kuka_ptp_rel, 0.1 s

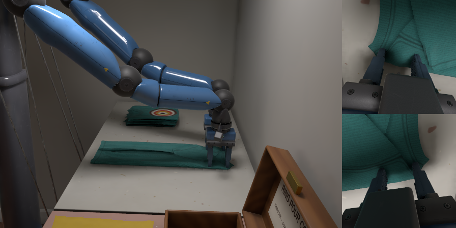R joints -13 43 41 0 -84 -79, 650 -87 17, 0 0 -100, 100 3 0, 49. L joints -16 44 38 0 -83 -72, 646 52 17, 0 0 -100, -100 -3 0, 50. Torso joints 687. Base. Camera 551 -1244 580, -6 95 -32, 100 7 2

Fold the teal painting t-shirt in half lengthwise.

R: PTP_REL {A1 -0.03, A2 -0.18, A3 0.29, A4 0.01, A5 -0.13, A6 0.02}
R: GRIP(39.5)
L: PTP_REL {A1 -0.03, A2 -0.09, A3 0.06, A4 -0.03, A5 -0.12, A6 0.03}
L: GRIP(40.0)
